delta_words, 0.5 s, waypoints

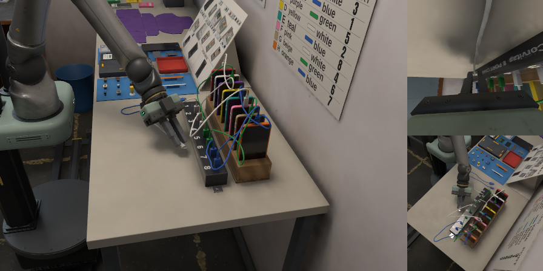R -43 579 774, 51 64 -57, 73 2 69, 11. Base. Camera 621, 2 59 81, 100 -4 0

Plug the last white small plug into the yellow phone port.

R left 30 up 94 away 7 tipnear 17 ccw 17 tipleft 22 close 11 B500500500
